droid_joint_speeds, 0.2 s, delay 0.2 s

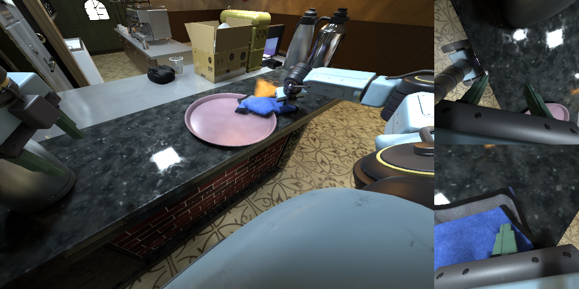R joints 53 85 -61 85 -127 62 43, 435 -696 1028, 34 -51 -79, -58 -78 25, 0. L joints 131 27 -113 111 -65 71 -46, 402 79 1194, 17 -6 -98, 85 -50 18, 71. Torso joints 363. Camera 87 -46 1398, 58 -40 -71, -57 -82 0

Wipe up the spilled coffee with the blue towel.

[0.20, -0.46, 0.14, -0.67, -0.06, 0.09, -0.43, 1.00, -0.01, 0.00, 0.00, -0.01, 0.00, 0.00, -0.01, 0.35, 0.000]
